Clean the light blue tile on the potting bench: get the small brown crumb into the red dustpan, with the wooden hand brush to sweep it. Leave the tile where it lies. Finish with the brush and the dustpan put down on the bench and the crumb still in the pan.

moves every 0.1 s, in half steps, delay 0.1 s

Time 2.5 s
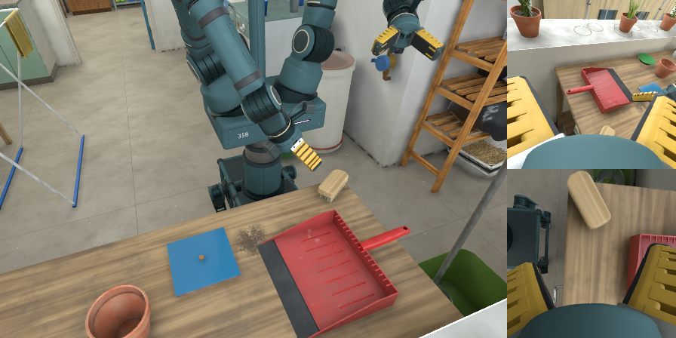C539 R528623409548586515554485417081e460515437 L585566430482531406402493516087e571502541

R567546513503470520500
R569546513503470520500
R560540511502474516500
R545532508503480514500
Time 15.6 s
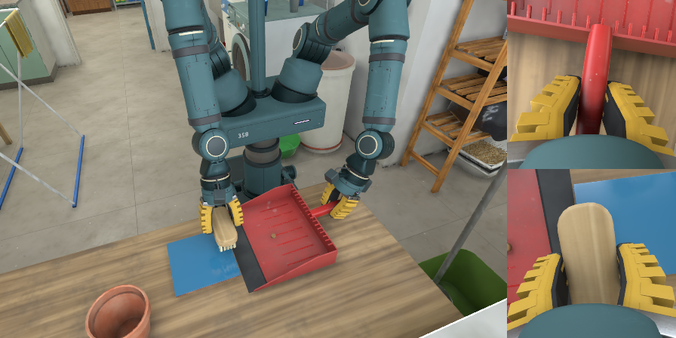C539 R471643371507593463407493464047e459523428 L546651392458590485466500594019e573539449

R396510467501496496500
R398510468501496496500
R396510467501498496500
R398510468501498496500
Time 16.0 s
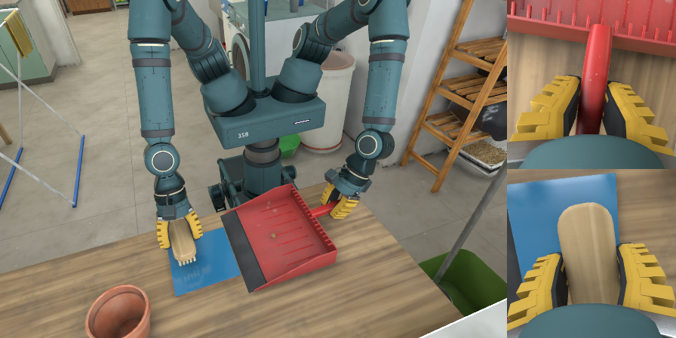C539 R450645365511593465408496461047e451526425 L546651392459590485466500594019e573539449

R399512470501496496500
R405516471501496496500
R436528480
R469536491
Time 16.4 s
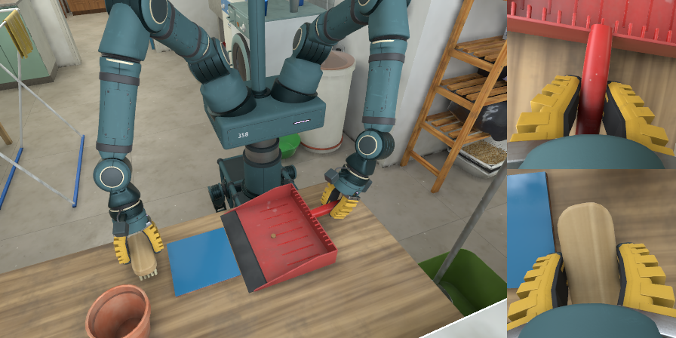C539 R428650358515593466409500459047e441536420 L546651392459590485466500594019e573539449

R491524496500500500500
hold
hold
hold
hold
